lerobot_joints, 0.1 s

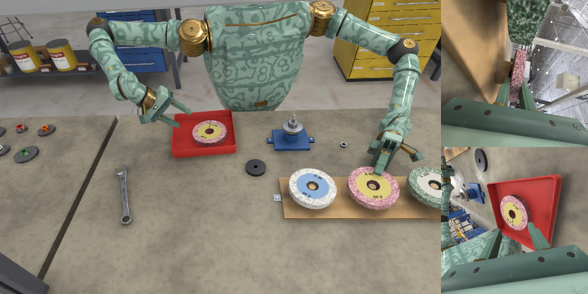R joints 67 108 -69 126 -66 79 -16, 297 -336 105, 0 68 -73, -1 -73 -68, 55. L joints 83 49 -102 84 49 25 107, 654 165 58, 67 -74 -9, 6 -7 100, 19. Torso joints 295. Base. Camera 1036 -335 678, -70 12 -71, 22 97 -6
{"right_j1.pos": 67.3, "right_j2.pos": 108.0, "right_j3.pos": -68.7, "right_j4.pos": 126.4, "right_j5.pos": -65.9, "right_j6.pos": 79.1, "right_j7.pos": -16.5, "right_grip.pos": 50, "left_j1.pos": 82.9, "left_j2.pos": 48.6, "left_j3.pos": -102.1, "left_j4.pos": 83.9, "left_j5.pos": 48.8, "left_j6.pos": 25.0, "left_j7.pos": 106.6, "left_grip.pos": 17, "t1.pos": 294.7, "forward.pos": 0.0, "left.pos": 0.0, "turn_left.pos": 0.0}

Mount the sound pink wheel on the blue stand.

{"right_j1.pos": 67.9, "right_j2.pos": 107.9, "right_j3.pos": -66.6, "right_j4.pos": 126.8, "right_j5.pos": -65.8, "right_j6.pos": 80.8, "right_j7.pos": -15.1, "right_grip.pos": 77, "left_j1.pos": 84.2, "left_j2.pos": 49.4, "left_j3.pos": -102.2, "left_j4.pos": 85.4, "left_j5.pos": 49.2, "left_j6.pos": 23.8, "left_j7.pos": 107.5, "left_grip.pos": 0, "t1.pos": 294.8, "forward.pos": -0.1, "left.pos": 0.0, "turn_left.pos": 0.0}
